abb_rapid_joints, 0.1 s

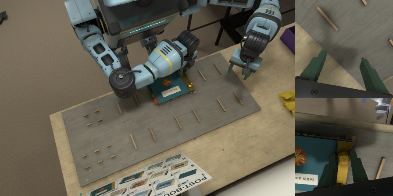R joints 120 -4 -87 103 -92 94 -93, 345 105 53, 0 0 -100, -34 94 0, 24. L joints 126 58 -83 110 -85 98 -2, 490 299 109, 0 0 -100, -81 -59 0, 64. Torso joints 320. Base. Camera 847 -250 954, -43 14 -89, 39 92 -4
T_ROB_R: MoveAbsJ [120.1,-4.5,-86.6,103.0,-91.9,94.2,-92.9], vmax, fine, tool0;
T_ROB_R: g_MoveTo 23.6;
T_ROB_L: MoveAbsJ [126.4,58.2,-83.4,109.6,-85.1,98.4,-2.2], vmax, fine, tool0;
T_ROB_L: g_MoveTo 63.9;
Set_torso [320.3];
Set_base [0.0,0.0,0.0];

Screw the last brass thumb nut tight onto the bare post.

T_ROB_R: MoveAbsJ [120.2,-4.5,-86.8,102.9,-91.8,93.9,-64.4], vmax, fine, tool0;
T_ROB_R: g_MoveTo 0.0;
T_ROB_L: MoveAbsJ [126.3,58.2,-83.5,109.6,-85.2,98.3,-2.2], vmax, fine, tool0;
